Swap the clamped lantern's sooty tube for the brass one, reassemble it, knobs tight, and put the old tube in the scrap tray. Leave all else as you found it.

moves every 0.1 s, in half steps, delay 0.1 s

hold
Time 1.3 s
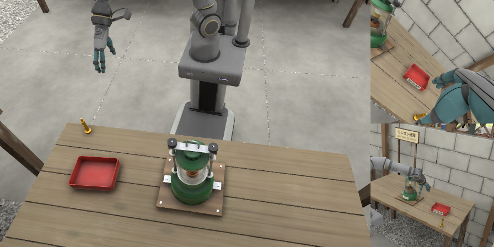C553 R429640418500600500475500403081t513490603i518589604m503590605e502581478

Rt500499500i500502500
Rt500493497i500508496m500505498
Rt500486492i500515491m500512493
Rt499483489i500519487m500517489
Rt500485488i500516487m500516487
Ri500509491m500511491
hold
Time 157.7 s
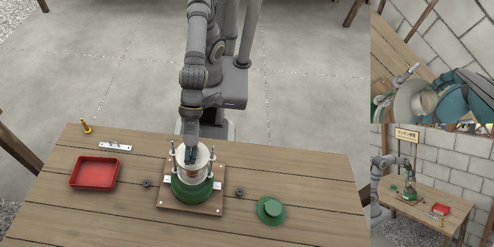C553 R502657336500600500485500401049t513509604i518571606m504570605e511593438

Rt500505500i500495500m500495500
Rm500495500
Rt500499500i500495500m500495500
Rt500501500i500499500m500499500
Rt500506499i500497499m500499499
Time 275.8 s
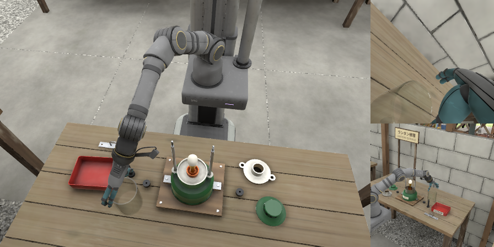C553 R445686319485599505457498410081t513478596i518601597m503602598e485620414

hold
hold
hold
R502516502500498500500
R503532504500496500500
R505540503
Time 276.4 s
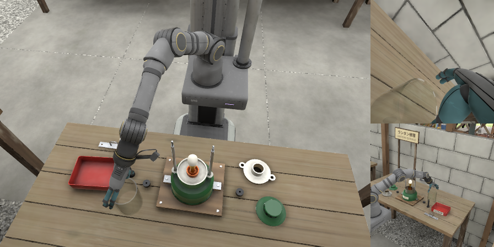C553 R446688320485599505458498409081t513478596i518601597m503602598e485620414

R502534502500496500500
R502522502
hold
hold
Rt500501501i500497502m500496502
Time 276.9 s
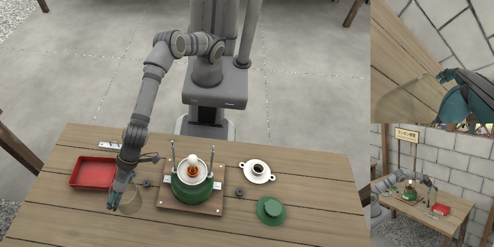C553 R446694320485599505460498408081t513478596i518601597m503602598e485622413

Rt500504503i500495503m500494503
Ri500495503m500494503
Rt500504502i500495503m500495503
Ri500496503m500496503
Rt500502501i500496503m500496503
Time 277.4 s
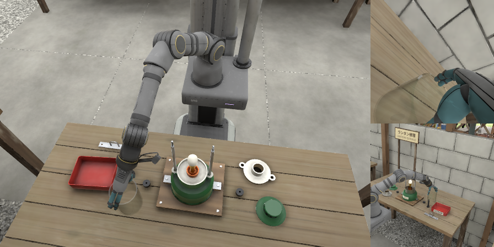C553 R446694320485599505460498408081t513483599i518595601m503595603e485622413

Rt500502501i500496502m500495502
Rt500502502i500499500m500495502
Rt500503502m500495501
Rt500503502m500496501
Rt500502501m500495500
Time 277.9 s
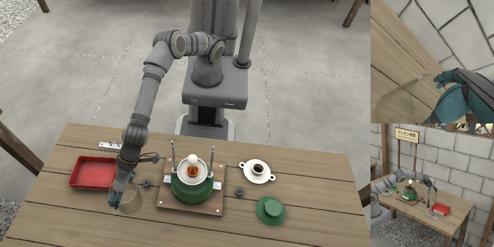C553 R446694320485599505460498408081t513485601i518594602m503588605e485621413

Rt500505501i500496501m500498500
Rt500511503i499492503m500496501
Rt500517504i499489504m500494501
Rm500492501
Rt500515503i500491503
Ri500490503
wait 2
R500480498e495498507
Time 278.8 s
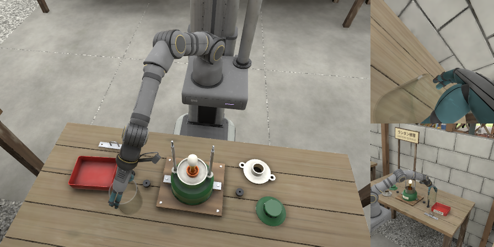C553 R446694320485599505460498408081t513490603i518592603m503588605e485621413

R502454498
R502416500
R506386499
R508368501
R514360502500498500500t498512502i499488503m501490501
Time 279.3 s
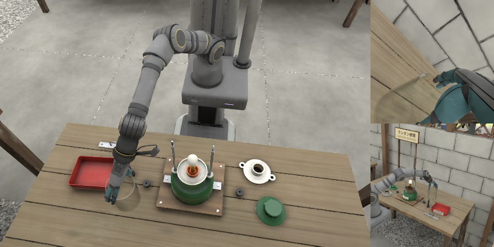C553 R447677320485599505460498408081t514490603i518592602m503589605e486617416

R523358502
R531360501500496500500
R539364502500494500500
R547366505500494500500
R556370507500494500500
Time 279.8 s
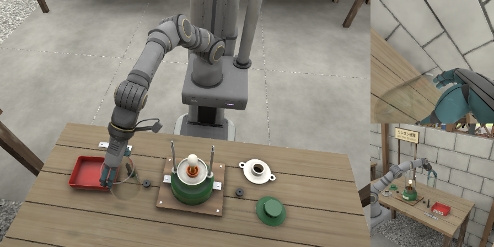C553 R452651320485599504462498407081t513490603i518592602m503590605e490612418

R566374510500492500500
R577382512500490500500
R585390515500488500500t498511502
R597402521500488500500
R605412526500486500500e533470519
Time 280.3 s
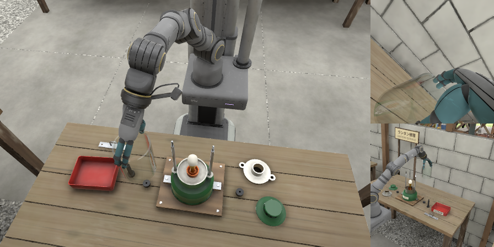C553 R470623323484599503470498405081t513490603i518592602m503589605e499607418

R615428534500486498500
R618442540500484498500
R619466546500484500500
R613488547500484500500
R586510541502486500500
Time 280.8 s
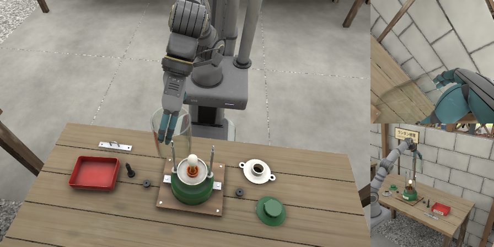C553 R494613331484599501481498402081t513490603i518592602m504589605e506597429

R555522530t497511502i500489504
R527520516
R511512506
hold
hold
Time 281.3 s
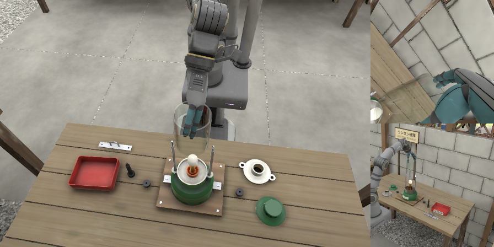C553 R502616335484599501484499401081t512489603i519593603m504589605e510594435

hold
R500506502500498498500t500511502i499487503
R500514502
R500528502
R500540502
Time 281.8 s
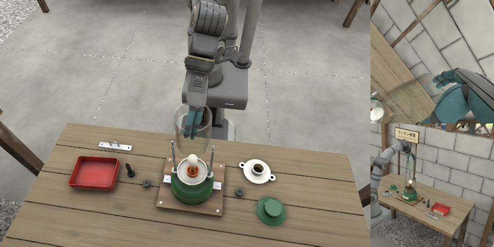C553 R502619335485599501485499401081t513489603i518591603m504589605e510594437

R498550502
R498556500
R498566500
R500578500
R500590500
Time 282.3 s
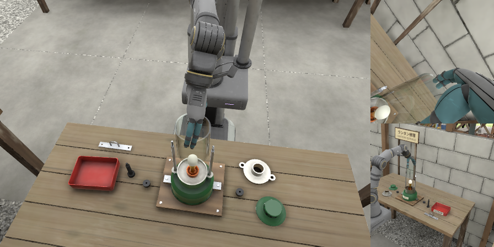C553 R502630335485599501485499401081t513489603i518591603m504589605e511593439

R500594500
R498596500
R500594500
R500578500
R498560500e486504490
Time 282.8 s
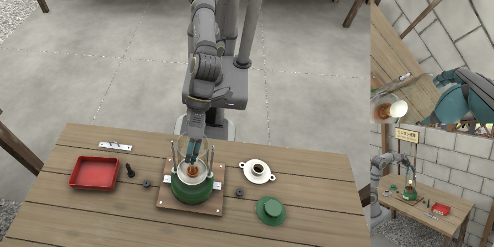C553 R502652335485599501485499401081t513489603i518591602m504589605e511593439

R500534500
hold
R500502500
hold
hold
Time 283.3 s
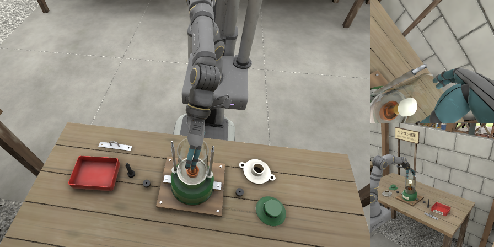C553 R502657335485599501485499401081t513489603i518591602m504589605e510593438

R497504496506500499500
R497512494510500500500
R497518492516500499500
R497520492516500501500t499510502m500488501
R497520494512500500500
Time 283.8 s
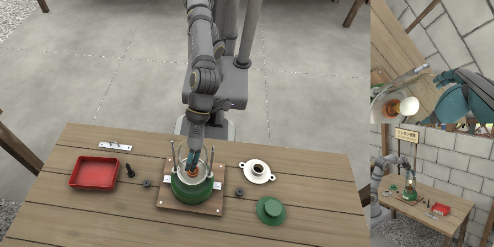C553 R502659335485598508485506401081t513489603i518591602m504589605e507595434

R497520494508500501500
R497512492
R498506490
R499502494498500500500
R500502498496500501500
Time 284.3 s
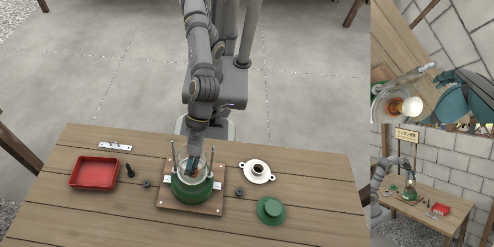C553 R502662333485598512485509402081t513489603i518591603m503589606e505597431

R501502504492500501500
R500504510488500502500
R500504512486500502500
R500504514488500502500
R500502510492500501500
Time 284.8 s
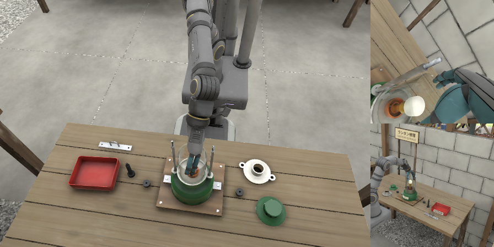C553 R502663335483598504485502401081t513489603i518591603m503589606e508595434

hold
hold
R500498500
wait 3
R500504500
R500508500
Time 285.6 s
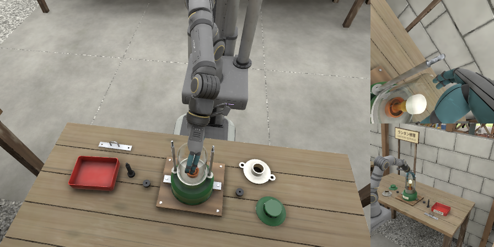C553 R502664335483598503485500401081t513489603i518591603m503589606e509594435

hold
hold
R500500502
hold
hold
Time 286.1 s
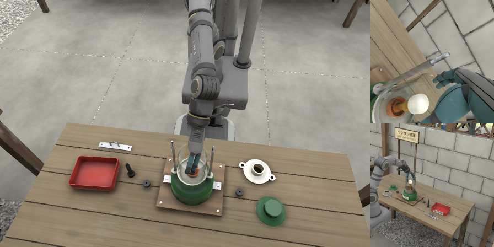C553 R502665336483598503485500401081t513489603i518591603m503589606e509594435

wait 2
R500500498t499508502i499492503m500492501
Rt500503501i500497501m500497501
Rt500499500i500500499m500501500
R498500500i500501499m500501499
Rt501500500i500502499m500502499
Rt501500500i500503499m500503498
Rt500497498i500506496m500506496
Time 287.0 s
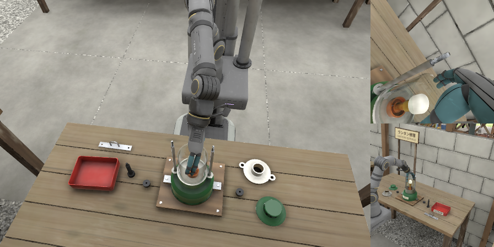C553 R502665335483598503485500401081t514486602i518594601m503591605e509594435

Rt499489494i500514491m500511493
Rt498490494i500512492
Rt498494496i500507496m500505497
Rt498499498i499500500
Rt501501500i500497502
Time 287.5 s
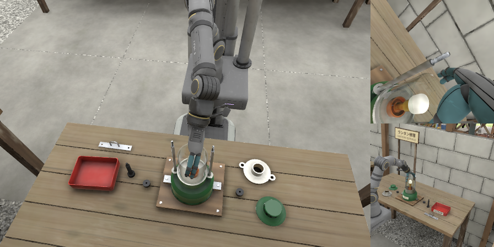C553 R502665336483598503485500401081t512476596i518606594m503601598e509594435

R500496500t501501500i500496503
R500478500i500496503
R500454500t500502501m500497502
R502422500t500507504i500493504m500492505
R508400499500502498500t500511506i500489507m500488506
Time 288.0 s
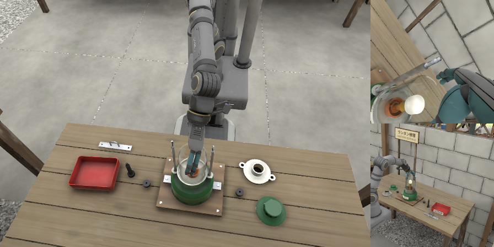C553 R502659336483598503485500401081t512479597i518600598m503599600e510594437

R526400498500504498500t500510506i500488507m500488505
R546414499499506496500t500507504i500488506m500488503
R573440499499510494500t500504502i500486503m500490501
R593466501497514492500t500508502i500488501m500489500
R612498504497516492500t500512502i500489500m500490500
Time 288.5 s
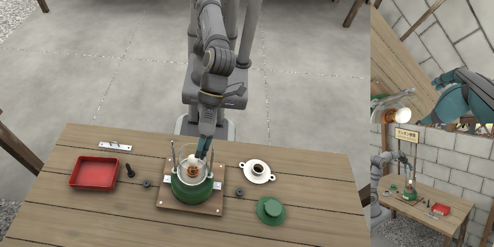C553 R513643335486599503480500402077t512491604i518580606m503581605e514593438

R619524511497516492500i500497499m500495500
R620546515496516490500t500509500m501500500
R615562520498516490500t500503500i500497500m500498500
R607576523498516490500t500499499i500497500e508508476
R599586525499514492500t500502499i500498500
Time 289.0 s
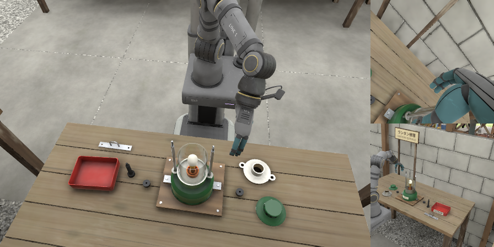C553 R539652339493600502468500405060t513502605i518574605m503575605e518593435

R590596528497514492500t500506500i500496500
R583602527497512492500t500502500i500500501
R573610529497512492500t500501500i500501500
R563614526499510492500
R554620524499508494500
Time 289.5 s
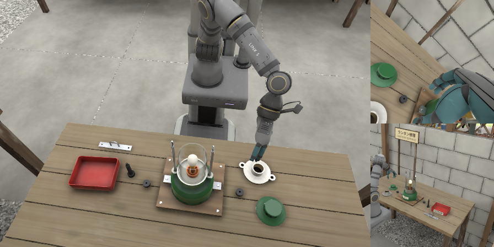C553 R556674345498600501459500409056t513505604i518574605m503574605e521597427

R544624521499506496500
R533624517499506496500e520542436
R522620513e519546438
R513600508e516542449
R507574505e514532463
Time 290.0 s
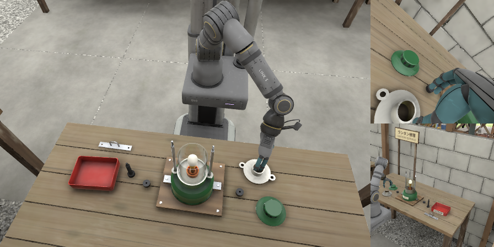C553 R564699348500600501456500410056t513505604i518574605m503574605e525605414

R502542502e509518480
Re503508491
R498504500
hold
hold
R500512500498502500500
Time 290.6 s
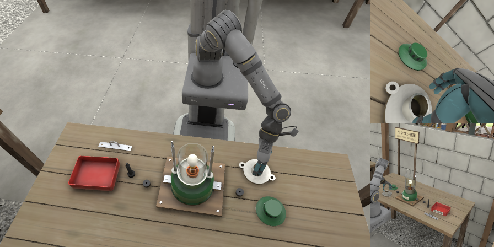C553 R564705348500600500456500410056t513505604i518574605m503574605e526608412

R500524500
R500534500
R500534500500502500500
R500530500
R500522500
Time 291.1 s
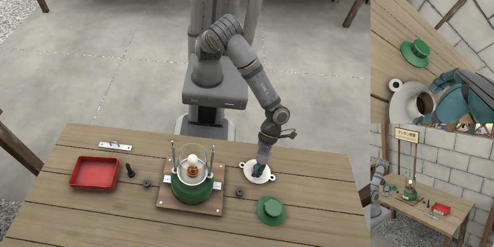C553 R564710348500600500455500411056t513505604i518574605m503574605e528611409

R498514500
hold
hold
Rt500504500i500497500m500497500
Rt500506500i500494500m500495500
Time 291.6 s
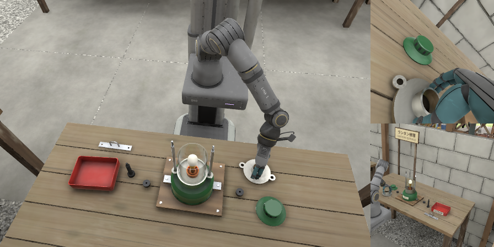C553 R564713348500600500455500411055t513505604i518574605m503573605e529612408

Rm500495500
Rt500505500i500495500m500495500
Rt500505500i500495500m500495500
Ri500495500m500495500
Rt500499500i500495500m500495500
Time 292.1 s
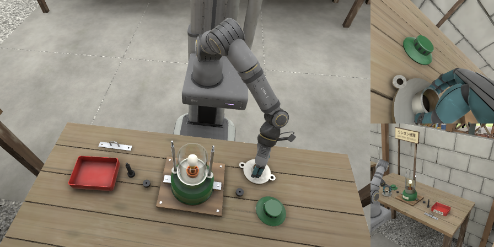C553 R564713348500600500455500411041t513512604i518566605m503566605e529612408

Rt500501500i500499500m500499500
Rt500506500i500498500
Rt501512499i500496500m500499500
Ri500495499m500498499
Rt501511498i500493499m500496499
Ri500492499m500495499
hold
Rt500511499
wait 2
